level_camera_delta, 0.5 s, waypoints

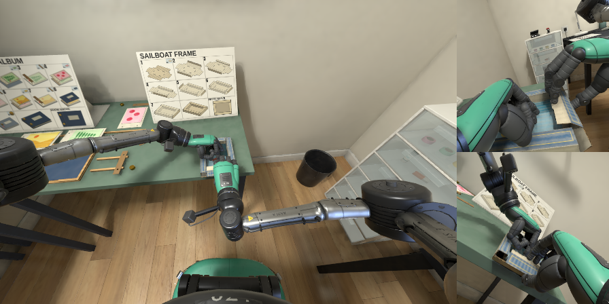R -31 459 296, -8 76 64, -9 -65 76, 26, tips 14 21 126, 21 62 126, 4 62 125, -13 63 121, -27 64 110. L -40 479 356, 46 84 -27, -86 36 -35, 0, tips 21 -44 80, 17 -49 125, 6 -44 74, -10 -40 66, -22 -39 60. Base. Head 1 41. Camera 491, 0 77 64, 100 0 0

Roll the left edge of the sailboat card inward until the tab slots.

R500499510497500500484t503529493i500500500m500500500l500500500 L501520493498501502500t500500500i499497500m500500500r500500500l500500499 B500500500 E500500
